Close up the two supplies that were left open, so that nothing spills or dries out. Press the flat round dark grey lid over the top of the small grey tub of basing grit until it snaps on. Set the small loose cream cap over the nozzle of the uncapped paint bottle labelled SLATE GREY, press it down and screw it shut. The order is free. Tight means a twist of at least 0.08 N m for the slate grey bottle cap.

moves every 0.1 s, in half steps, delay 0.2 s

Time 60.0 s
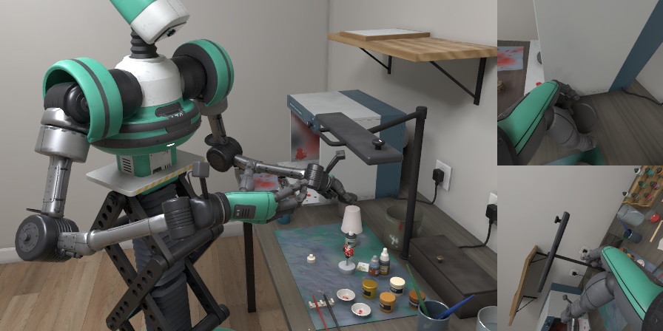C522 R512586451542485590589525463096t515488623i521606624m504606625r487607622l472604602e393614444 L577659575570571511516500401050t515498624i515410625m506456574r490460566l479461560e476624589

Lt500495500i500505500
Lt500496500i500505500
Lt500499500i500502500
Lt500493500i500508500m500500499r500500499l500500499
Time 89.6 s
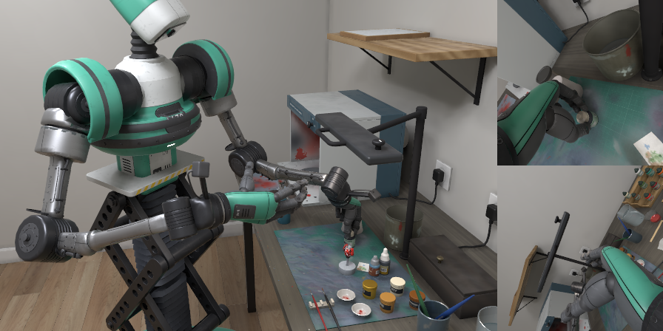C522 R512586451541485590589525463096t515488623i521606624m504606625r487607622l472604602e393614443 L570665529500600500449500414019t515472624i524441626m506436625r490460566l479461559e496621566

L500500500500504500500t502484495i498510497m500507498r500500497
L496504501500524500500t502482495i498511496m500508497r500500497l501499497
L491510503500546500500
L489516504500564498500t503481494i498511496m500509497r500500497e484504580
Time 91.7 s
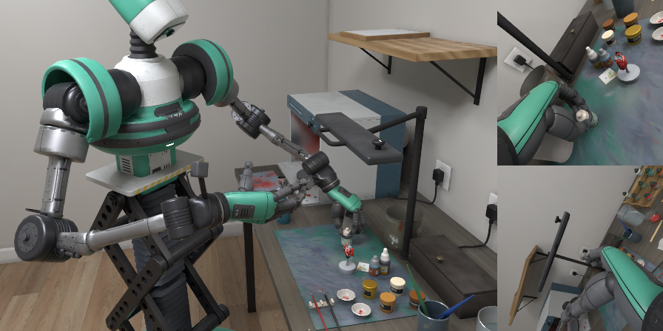C522 R511586451541485590589525463096t515488623i521606624m504605625r487607622l472604602e393614444 L568666530502600499414502551015t517470624i525441625m506438623r490458556l478458551e502604613

Ri495500500m502448456r502437457l507439486
Rm502470460r502456447l507444457
Rm501491477r502484459l505472452
Rm501498492r501498486l501496470
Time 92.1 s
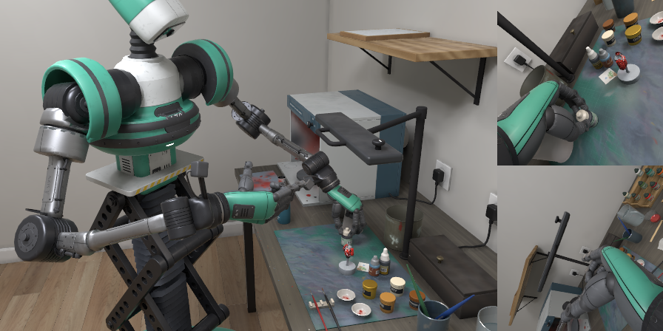C522 R511586451541485590589525463072t515488623i516605624m506545586r489541585l478543591e393614444 L568666530502600499414502551015t517470624i525441625m506438623r490458556l478458551e502604613

Rm500500494r500500498l500501493
Rr500500498l500500498
Rr500501496
hold
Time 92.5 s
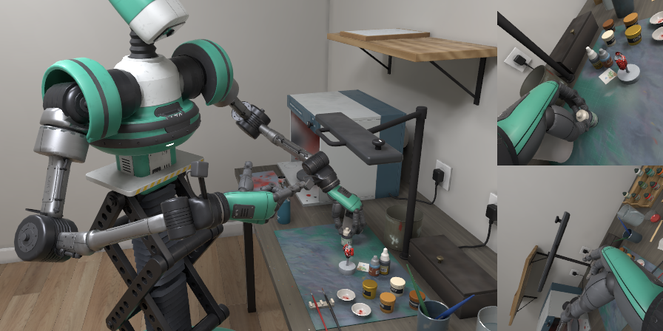C522 R511586451541485590589525463072t515488623i515605624m506544575r490540570l479539562e393614444 L568666530502600499414502551015t517470624i525441626m506438623r490458556l478458551e502604613

R504502503t500503501i500498501 L497520504
R507510507498500502500 L497518504503500505500
R511522516494500501500t500503501i500495502 L498512502
R515540529487502502500t500501500 L500504502
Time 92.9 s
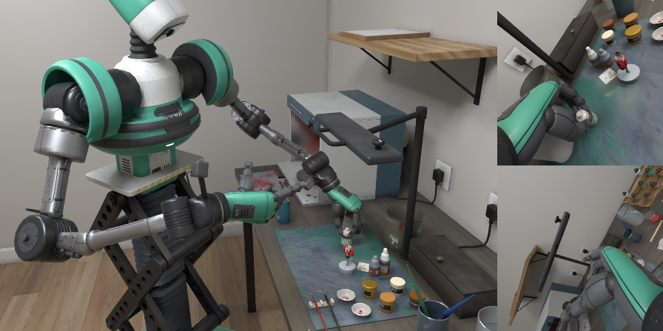C522 R512587452542485590589525463069t515490624i515604624m506544574r490540566l479539560e393614444 L568666530501600499414502551015t517470624i525441626m506438623r490458556l478458551e502604613

R519558544481502503500t500508502i500489503m500500498r500500498l500501498 L500492500502502502500
R521572554477502502500t500503500i500497500m500499500r500499500l500500499 L494482497500504502500
R524580561475502502500t500505500i500498499r500500501 L485474493500506500500t504476491m499512496r500499499
R523584565473502504500i500502499m500500501r500500501 L468478486500512500500t504484495i497510496m500509497
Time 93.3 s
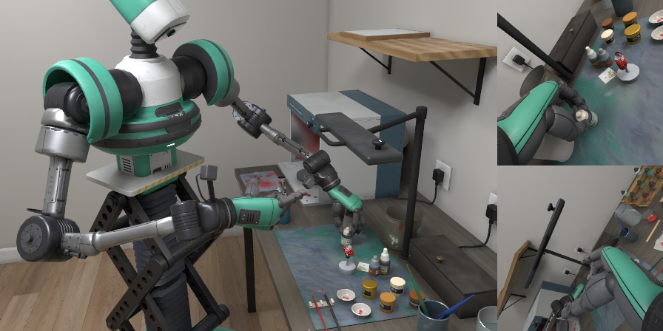C522 R515598460542496590589522459059t515495625i515595627m506544573r490540565l478539559e392615446 L568664530500600500415500552014t514468624i525441626m506437624r490458556l478458551e503603614

R523584565473500504500t500504500i500499499 L452488482500520500500
R523586565473500504500t500505500i500498498 L443496478500524500500t504483494r500499500
R526586563473502504500t500506501i500503499r500500499e515518531 L439498475500524500500
R525586565473502504500t499500500i500510498r499500500e516518535 L437498475500524500500
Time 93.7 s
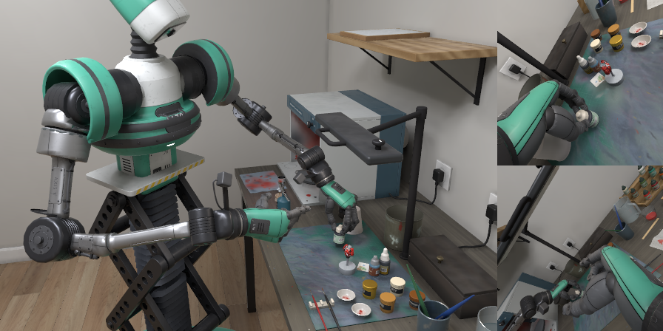C522 R520615473543514589588515456053t515499625i515591628m506544574r490540566l478539559e394618450 L559662526500600500422500562015t515469624i524441626m506438624r490457556l478458551e502601616

R523586565473502504500t500504500i500505499r499500500e518518536 L437498477500524500500
R523584565473502504500t500502499i500495499r500500501e520516538 L441498478498524500500
R523584565473502504500t500506500i500489500e523518544 L447504479500522502500
R525584565473502504500i500490500e525518553 L462508483500516502500
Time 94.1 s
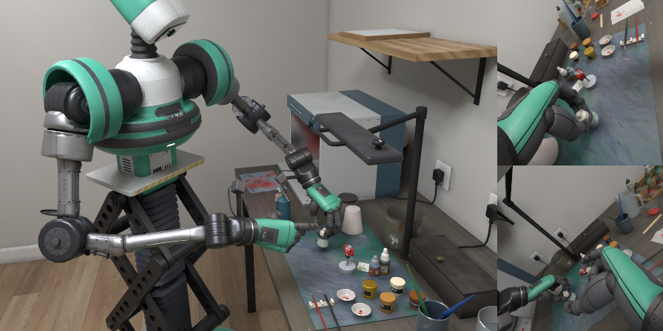C522 R526633486543531585588508452051t515504625i515596626m506544574r490540566l478539559e398621458 L546662521500600500433500575015t516469624i524441626m506438624r490457556l478458551e501600618

R525586565473502504500t500505500i500489500 L477512490500510500500
R525586565473502504500i500496500e530512548 L489516496
R521582565475502504500t500506500i500497500e531508546 L496518499
R519574556477502504500t500503500i500496500 L500514500
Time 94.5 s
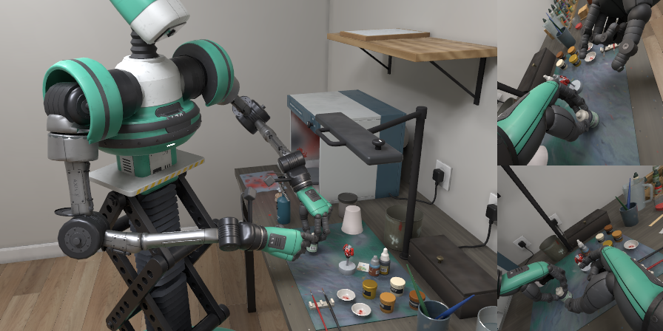C522 R531651500543547577587501451039t515509625i515583626m506544574r490540567l478539559e404624468 L541664519500600500440500580015t516469624i524441626m506438624r490457556l478458551e501601618

R516560547479502503500t500504500 L500508500t503483495m499509496
R513542533486502502500t500503500
R506526521492500501500t500499500i500499500
R503512509496500501500t500505499i500493499m500500499r500500499
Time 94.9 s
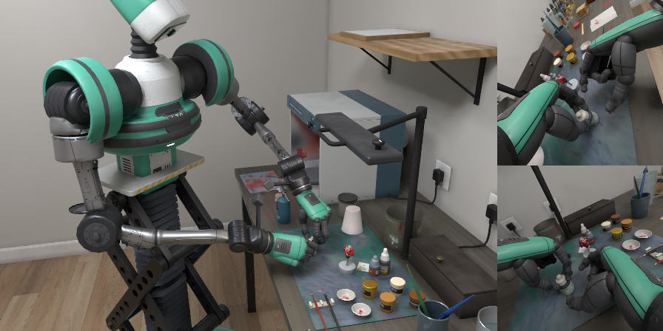C522 R535664509543557570587495450033t515513625i515579626m506544574r490540567l478539559e409625477 L541666519500600500440500580015t517469624i524441625m506438624r490457556l478458551e500601617

Rt500502500i500499500m500500501
Ri500501500m500500501
Rm500500501
hold
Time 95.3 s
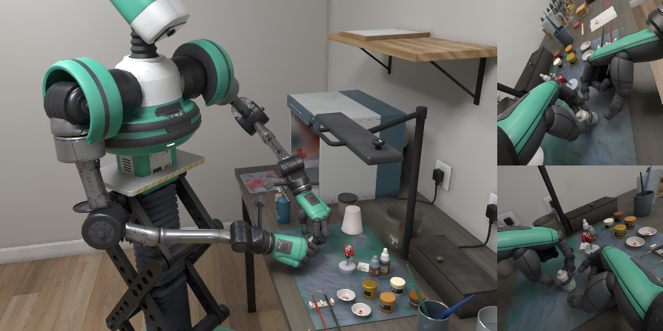C522 R535665510543559569587494450030t515515624i515578626m506544575r490540566l478539559e410626479 L541666519500600500440500580015t517470624i524441625m506438624r490457556l478458551e500601617

Rt500501500i500499500
R502502502t500504500i500496500m500500499
R505506507t500501500i500499500
R512512514t500501500
R517516521
R516520523
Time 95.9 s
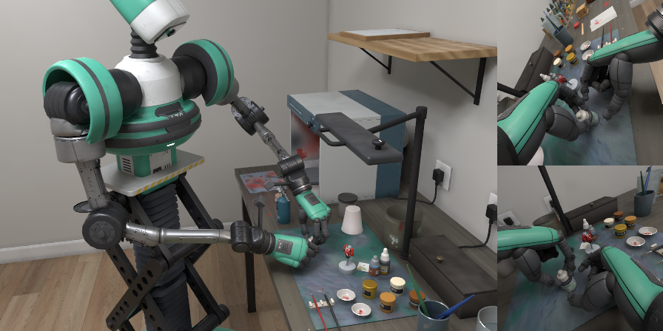C522 R536666511543559569587494450028t515517625i515576626m506544574r490540566l478539559e411625479 L541666519500600500440500580015t517470624i524441625m506438624r490457556l478458551e500601617

R514518523
R511514516
R508508512 Li498509497m500509496
R503506505
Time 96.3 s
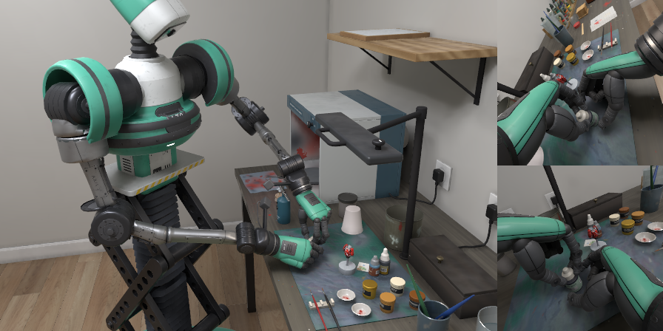C522 R539670516543559569587494451028t515517625i515577626m506544574r490540566l478539559e416625482 L541666519500600500440500580015t517470624i524441625m506438624r490457556l478458551e500601617

hold
hold
Rt500501500i500499500
Rt500505500i500495500
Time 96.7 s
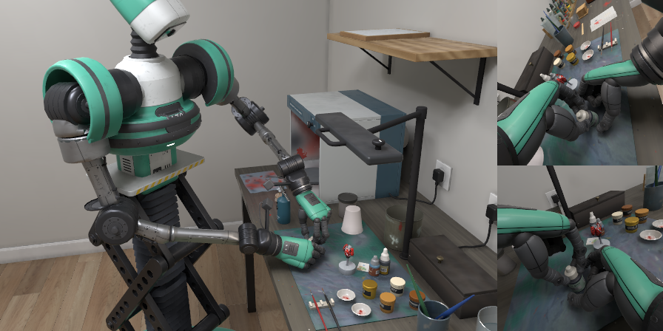C522 R540671517543559569587494451028t515517625i515577626m506544574r490540566l478539559e416625482 L541666519500600500440500580015t517470624i524440626m506439624r490457556l478458551e500601617

hold
Rt500505500i500495500
Rt500504500i500495500
Rt500504500i500494500
Rt500504500i500494500
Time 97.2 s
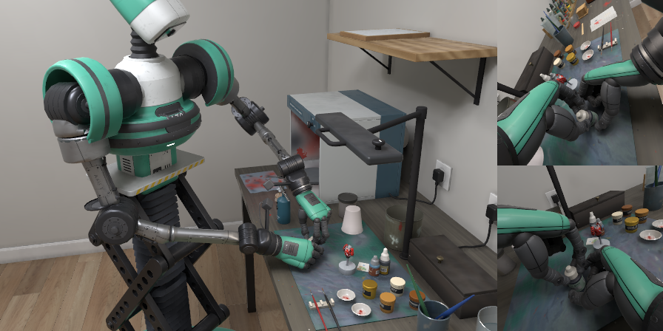C522 R540671517543559569587494451020t515523625i515571626m506544574r490540566l478539559e416625482 L541666519500600500440500580015t517470624i524440626m506439624r490457556l478458551e500601617

Rt499500500i500494500
Rt500505499i500495499
Rt500513497i501488497m500500498r500501498l501501498
Rt501519495i502483494m500500497r500500497
R500500502t501515496i502486496m500500497l501501497 Lt501483494m500509495
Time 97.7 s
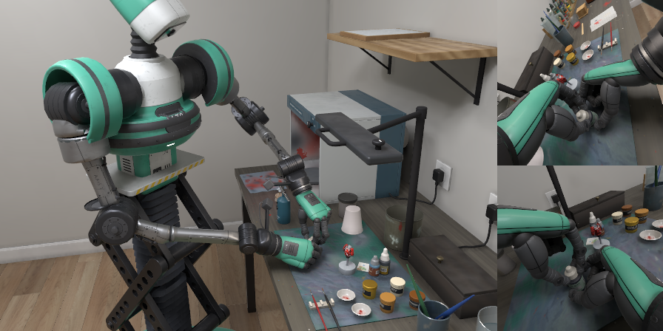C522 R540671517543559569587494451017t515524625i515567626m506544574r490540566l478539559e416625482 L541666519500600500440500580015t517470624i524440626m506439624r490457556l478458551e500601617

Rt501516496i502485496m500500497r500500497
Rm500500497r500500497l500500498
Rm500500497l500500498
Rm500500497r500500497l500500498
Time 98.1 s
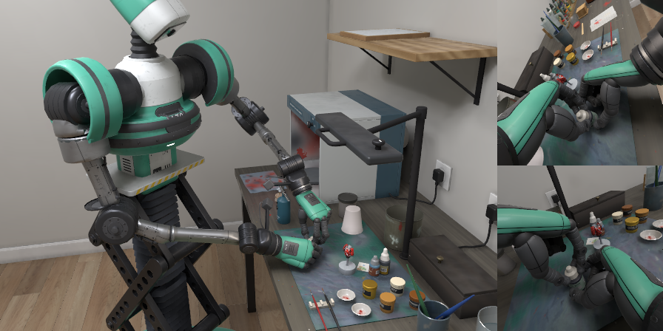C522 R540671517543559568587494451015t515525624i515567626m506544570r490540562l479540556e416625482 L541666519500600500440500580015t517470624i524440626m506439623r490457556l478458551e500601617

Rt501514497i502486496m500500497l500501498 L500500500500512500500
Rt501510498i501490497m500500497r500501497l500501498 L500500498500528500500
Rm500500497l500501498 L500500498500542500500t500483495
Rr500501498l500501498 L500500498498552500500t499481494i498510497m500509496
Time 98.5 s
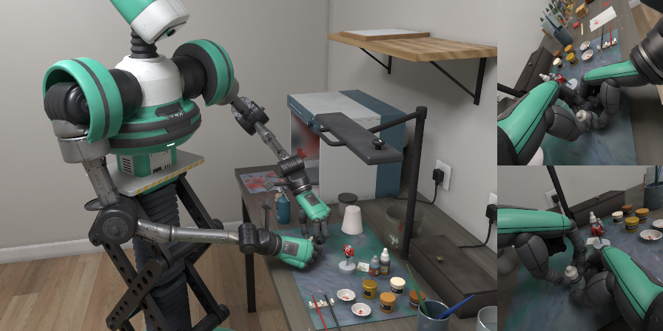C522 R540671517543559569587494451015t515525624i515567626m506544566r490540559l479540553e416625483 L541666519500600500444500583015t518470624i524440626m506439623r490457556l478458551e503599618

Rm500501498 L500498500498552498500t500478492i498512496m500510495
L500498500498546498500t500475491i498513495m500511495
Rr499501499 L500500498498530500500
L500498498500514500500
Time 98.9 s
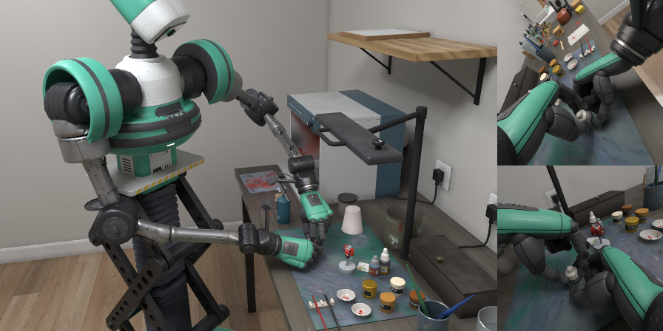C522 R540671517543559568587494450015t515525624i515567625m506544563r490541557l478542551e416625483 L541666519500600500475500597015t517470624i524441626m506440623r490457556l478458551e511591617

Lt500482494i498508497m500508496
Lt500480493
Lt500482494
L500500500498514500500
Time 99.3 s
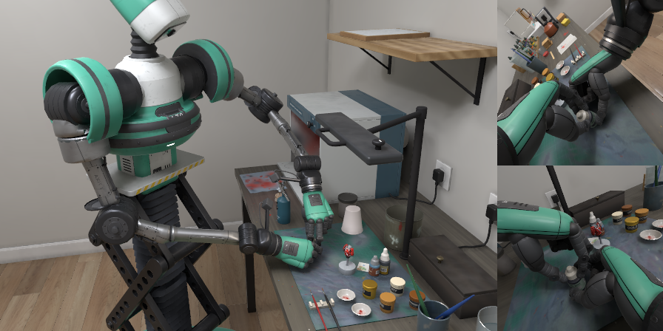C522 R540671517543559568587494450016t515525624i515567625m506545563r490542556l478542551e416625483 L541666519500600500484500599015t517470624i525441625m506440623r490457556l478458551e512591617

L500502500500534500500
L500502500500554498500
L500502498500566498500t500479493i498510497m499509496
L500500498498568498500t500476491i497511496m499510495
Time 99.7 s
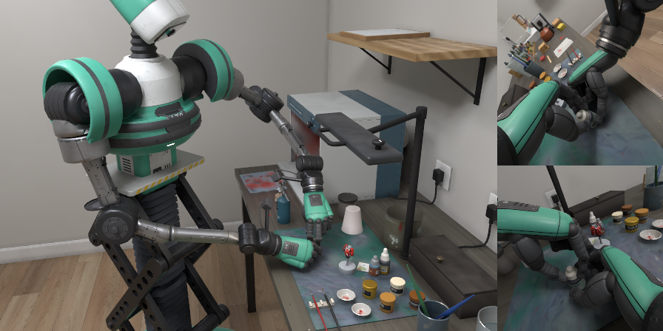C522 R540671517543559568587494450016t515525624i515567625m506545563r490542556l478542551e416625483 L541666519500600500499500600015t517470624i525441625m506440622r490457556l478458551e515590615

Rr500501499 L500500498500560500500t500474491i497512496m500511495
Rt501512497i502487497 L500500498500540500500
Rt501514496i503484496 L500500498500520500500i498513495
Rt501516496i503482495
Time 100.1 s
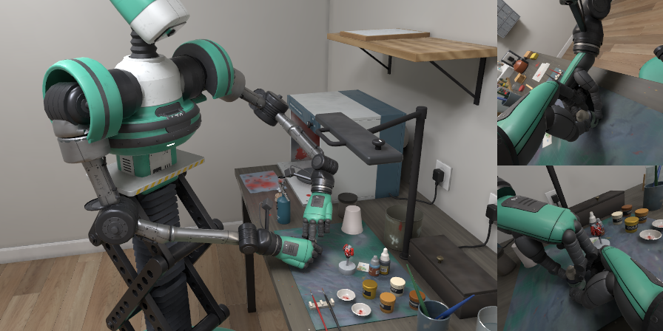C522 R540671517543559568587494450015t515526624i515567625m506545563r490542556l478542551e416625483 L541666519500600500541500591015t517470624i524441626m506440623r490457556l478458551e518593609

Rt501518495i503480494
Rt501520494i503478493
Rt502520494 L498502500500510500500
L498502500500528500500
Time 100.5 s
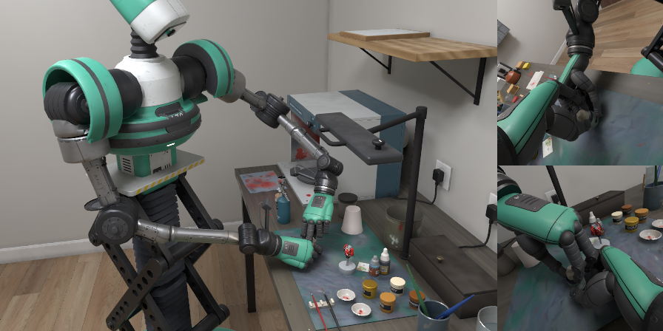C522 R540671517543559568587494450015t515526624i515567625m506545563r490543556l478542551e416625482 L541666519500600500546500589014t517470624i525441625m506440623r490457556l478458551e518593608

L500502498500546498500
L500502498500556498500
L498502498500556498500
L498502500500550500500
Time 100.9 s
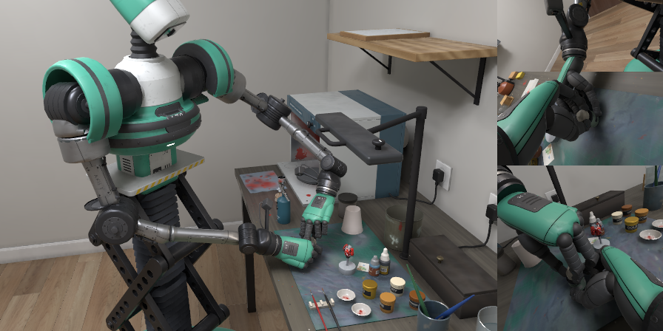C522 R540671517543559568587494450014t514527624i515567625m506545563r490543556l478542551e416625482 L541666519500600500564500577014t517470624i525441625m506440623r490457556l478458551e520595602

L500502500502534500500
hold
hold
L498502500500500500500
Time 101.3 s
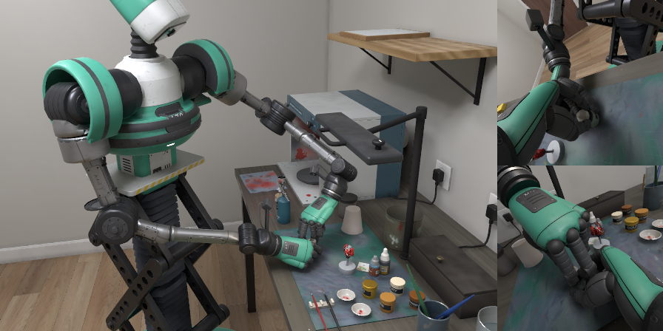C522 R540671517543559568587494450014t515526624i515567625m506545563r490543556l478542551e416625483 L541666519500600500584501555014t518470624i526441625m506440623r490457556l478458551e522596596

hold
L498502500500512500500
L498502500500530498500
L498502498500546498500
L498502498500556498500
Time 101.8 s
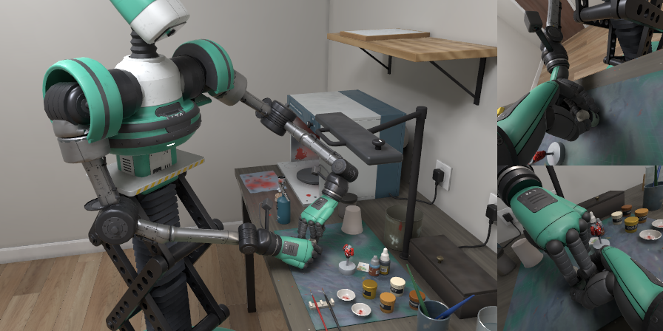C522 R540671517543559568587494450014t515526624i515567625m506545563r490543556l478542551e416625483 L541666519500600500587501550014t518470624i526441625m506440623r490457556l478458551e523596594

L498502500502556498500t497474490i496512496
L498502500502550498500
L498502500500534500500
L498502500500516500500
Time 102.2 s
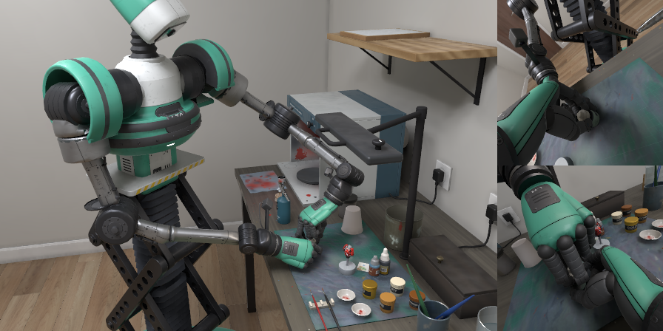C522 R540671517543559568587494450014t515526624i515567625m506545563r490543556l478542551e416625483 L541666519500600500599500516014t521470624i525441626m506441622r490457556l478458551e525597585

Lt493475490
hold
Lt492475490m499509495
L500502500500510500500
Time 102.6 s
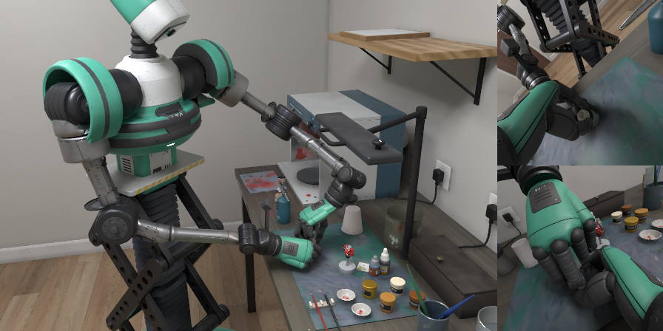C522 R540671517543559568587494450015t515526624i515567625m506545563r490543556l478542551e416625483 L541666519500600500600500506014t522469624i524440626m506441622r490457556l478458551e526597584

L500502500500522500500t491476491i498514495
L498502498500530498500
L498502498500532498500
L498502498500526498500t490476490i497513495m501509496
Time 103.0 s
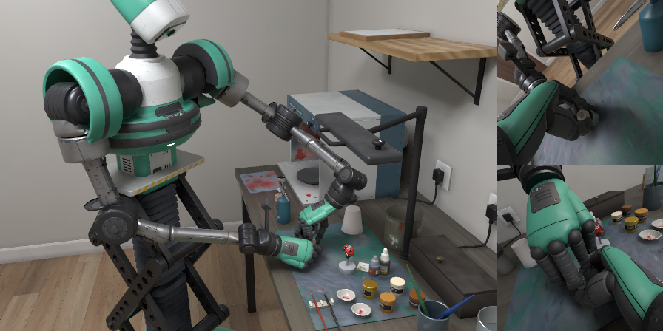C522 R540671517543559568587494450015t515526624i515567625m506545563r490543556l478542551e416625483 L541666519499600499600501494013t521469624i525440626m505441622r490457556l478458551e526596581

L498502500
hold
hold
L500502500502516500500
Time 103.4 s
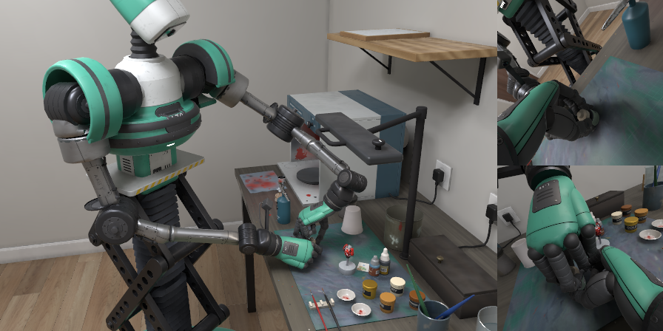C522 R540671517543559568586494450015t516526624i515566625m506545563r490543556l478542551e416625483 L541666519500600499599500483014t520469624i526440626m506441622r490457556l478458551e527596579

L500502500500530500500
Rt500520494 L500502500500538498500t490475490
L498502500500536498500
L498502500500524498500
